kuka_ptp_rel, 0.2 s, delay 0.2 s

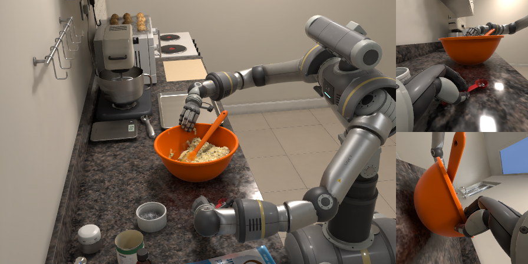R joints 65 55 -56 88 -39 48 79, 634 -161 1019, 44 56 -71, -11 81 57, 0, tips 13 30 104, 18 41 105, 4 43 105, -10 46 103, -23 39 92. L joints 58 34 -32 56 110 -92 -43, 602 206 924, -47 -51 -72, -52 82 -24, 5, tips 13 -30 104, 19 -45 104, 5 -50 105, -9 -36 47, -18 -35 43. Torso joints 236. Camera 766 1288 1769, -10 -88 -46, -99 13 -3

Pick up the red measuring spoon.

L: GRIP(9.3)
L: SET_thumb({thumb_x 0.4, thumb_y 2.1, thumb_z 0.0})
L: SET_index({index_x 0.0, index_y -2.9, index_z -0.1})
L: SET_middle({middle_x 0.0, middle_y -2.5, middle_z 0.2})
